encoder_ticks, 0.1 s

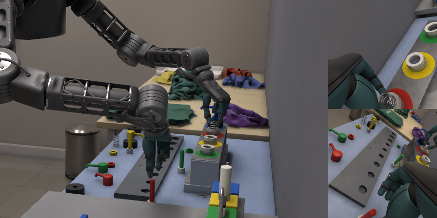R joints 22 49 -31 84 90 -76 -81, 475 -316 109, 0 0 -100, 1 100 0, 43, tips 15 20 124, 23 78 126, 6 78 125, -10 40 66. L joints 39 25 -51 87 35 -60 15, 598 73 147, 0 0 -100, -86 51 0, 9, tips 16 -29 124, 16 -61 126, 7 -45 63, -10 -43 56. Torso joints 463. Base. Camera 712 -1510 559, -17 96 -23, 98 19 4
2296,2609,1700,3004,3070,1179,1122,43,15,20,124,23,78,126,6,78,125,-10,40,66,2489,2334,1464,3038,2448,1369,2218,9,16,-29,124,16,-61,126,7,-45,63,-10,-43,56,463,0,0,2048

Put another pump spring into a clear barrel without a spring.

2295,2609,1700,3002,3070,1180,1119,35,16,20,124,23,73,126,6,73,125,-10,40,66,2485,2332,1462,3033,2444,1377,2218,0,17,-40,121,17,-51,122,7,-45,63,-10,-43,56,463,0,0,2048
